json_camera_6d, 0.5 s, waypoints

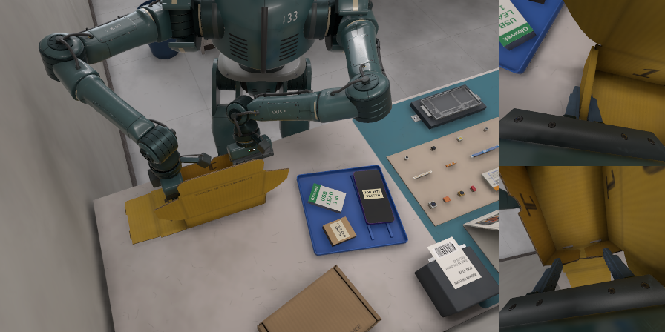R -181 66 881, 1 52 85, 35 80 -49, 76. L 20 43 959, 19 87 45, -94 29 -16, 9. Base. Camera 865, -1 -52 -86
{"right": {"position": [-0.181, 0.066, 0.881], "rotation": [0.937, -0.301, 0.178, 0.349, 0.798, -0.492], "gripper": 0.076}, "left": {"position": [0.020, 0.043, 0.959], "rotation": [0.273, 0.393, -0.878, -0.943, 0.288, -0.164], "gripper": 0.009}, "base": [0.000, 0.000, 0.000]}

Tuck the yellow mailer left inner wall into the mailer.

{"right": {"position": [-0.134, 0.053, 0.891], "rotation": [0.932, -0.315, 0.179, 0.362, 0.797, -0.484], "gripper": 0.076}, "left": {"position": [0.066, 0.028, 0.968], "rotation": [0.272, 0.377, -0.885, -0.942, 0.293, -0.165], "gripper": 0.008}, "base": [0.000, 0.000, 0.000]}
